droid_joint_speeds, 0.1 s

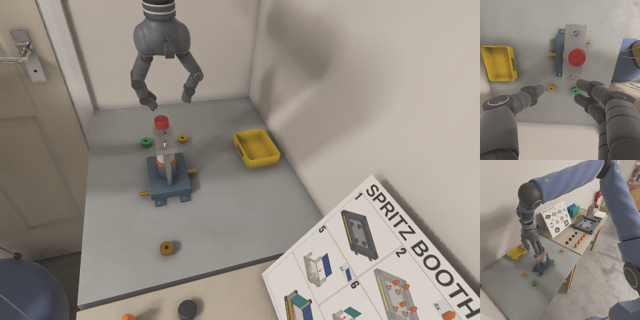R joints -14 130 19 118 -70 33 -4, 597 -486 209, 2 0 -100, -77 64 -1, 56, tips 0 -40 177, 15 38 178, -15 38 178. Torso joints 514. Base. Camera 168 -924 578, 65 35 -68, 54 -84 8

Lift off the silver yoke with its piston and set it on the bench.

[0.40, -0.10, -0.26, 0.17, -0.12, 0.04, -0.12, 0.64, 0.000, 0.000, 0.000, 0.000, 0.000, 0.000, 0.000, 0.000, 0.000, 0.002, 0.000, 0.000, 0.00]
